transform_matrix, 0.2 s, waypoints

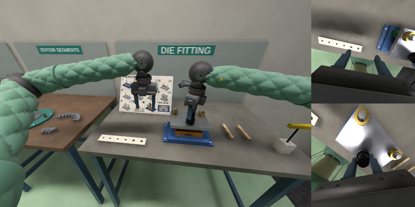R 598 -92 171, 3 0 -100, 86 -52 2, 37. L 583 137 207, 0 0 -100, 5 -100 0, 70. Base. Camera 152 15 472, 86 14 -49, 16 -99 0
right matrix: 0.515 0.857 0.027 0.598 0.857 -0.515 0.000 -0.092 0.013 0.023 -1.000 0.171; gripper: 0.037
left matrix: 0.999 0.047 0.001 0.583 0.047 -0.999 0.000 0.137 0.001 0.001 -1.000 0.207; gripper: 0.070
base: 0.000 0.000 0.000

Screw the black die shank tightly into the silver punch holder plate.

right matrix: 0.423 0.906 0.025 0.598 0.906 -0.423 0.002 -0.093 0.013 0.022 -1.000 0.170
left matrix: 0.999 0.046 0.000 0.583 0.046 -0.999 0.006 0.137 0.000 -0.006 -1.000 0.207
